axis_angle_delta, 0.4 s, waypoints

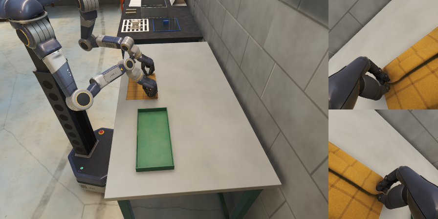R 444 36 880, 0 0 -100, 97 26 0, 3, tips 16 37 124, 25 55 126, 7 55 126, -10 42 58, -22 42 52. L 380 241 880, 0 0 -100, -97 -26 0, 2, tips 16 -37 124, 24 -55 127, 6 -54 125, -10 -42 59, -22 -41 52. Base. Camera 710 -865 1630, -14 72 -68, 98 19 -1

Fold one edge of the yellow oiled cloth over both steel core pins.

right position: -0.7 -0.1 0.9; gripper: 5.5; thumb: -0.1 -2.6 0.0; index: -0.1 2.7 -0.1; middle: -0.1 2.6 -0.1; ring: 0.0 -0.2 0.7; little: 0.1 -0.3 0.7
left position: -0.7 -0.2 0.9; rotation: 0.75 0.63 -0.21 0.1; gripper: 5.7; thumb: -0.1 2.5 0.1; index: -0.1 -3.1 -0.3; middle: 0.0 -2.7 0.1; ring: 0.0 0.0 0.5; little: 0.1 0.2 0.7
base: 0.0 0.0 0.0
